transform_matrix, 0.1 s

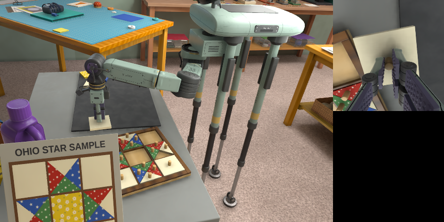R 716 233 91, 0 -1 -100, -13 -99 1, 10. Base. Camera 716 1226 750, -24 -81 -53, -97 24 7
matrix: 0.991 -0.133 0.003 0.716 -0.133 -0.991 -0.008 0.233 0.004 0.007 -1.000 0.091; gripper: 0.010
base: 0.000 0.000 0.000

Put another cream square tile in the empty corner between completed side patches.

matrix: 0.996 -0.090 0.004 0.706 -0.090 -0.996 0.001 0.286 0.004 -0.001 -1.000 0.089; gripper: 0.000
